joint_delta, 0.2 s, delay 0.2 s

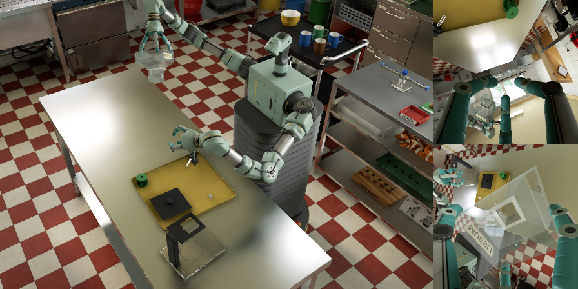R joints 123 61 -72 65 -126 152 -109, 463 -417 457, 26 52 -82, -26 -78 -57, 142, tips 0 -86 144, 73 41 145, -76 43 143. L joints 68 23 -30 85 -121 94 43, 620 39 299, 27 -84 -47, 93 35 -10, 34, tips 0 26 145, 21 -12 145, -21 -12 145. Torso joints 356. Base. Camera 1201 1250 1453, -41 -63 -66, -84 55 0

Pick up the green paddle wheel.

R666498156436434487304499t498521506i487490505m522480508 L454464403501355397502510t500504501i505497502m495497502 T499 B500500500
